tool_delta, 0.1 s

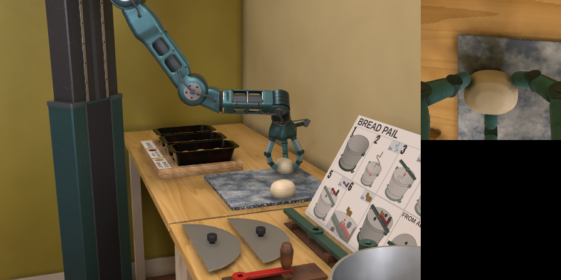R 244 482 1595, 11 99 11, -17 13 -98, 60, tips 0 -38 152, 33 19 152, -33 19 153. Base. Camera 529, 0 24 97, 100 1 0

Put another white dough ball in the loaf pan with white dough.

R500500500500500500480t500506500i495497499m506497499 B500500500
